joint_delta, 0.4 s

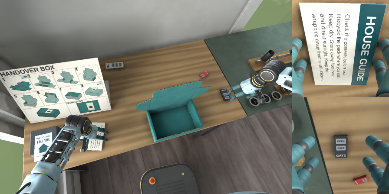R joints 60 64 -83 91 75 -68 -60, 470 -364 894, 3 0 -100, 3 100 0, 71, tips 18 -44 131, 19 44 131, -19 44 131, -19 -44 131. L joints 32 60 -62 81 66 -62 -82, 427 394 794, 0 0 -100, 21 98 0, 109, tips 19 63 131, 19 -63 131, -19 -63 131, -19 63 132. Torso joints 805. Base. Camera 221 182 1607, 41 -10 -91, -19 -98 2

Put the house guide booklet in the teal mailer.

R500500500500500500500501t500500500i500501500m500501500r500500500 L500500500501500500500489t500498500i500509500m500506500r500495500 B500500500
